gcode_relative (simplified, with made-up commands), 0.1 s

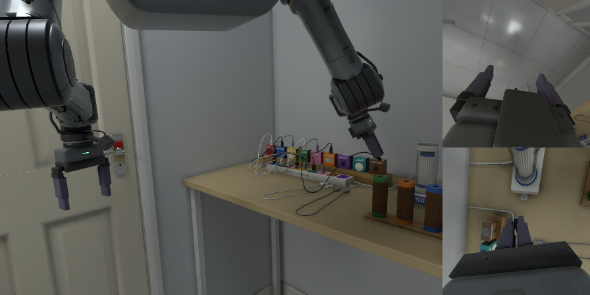R 137 -659 137, -31 -31 -90, -55 83 -10, 11. L 160 241 143, 0 0 -100, 50 -87 0, 94. Base. Camera -629 214 375, 91 -37 -18, -39 -92 -6

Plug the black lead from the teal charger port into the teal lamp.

T1 G91 G1 X12.5 Y-6.3 Z4.0 A2.9 B-5.6 C-2.2 S0.0
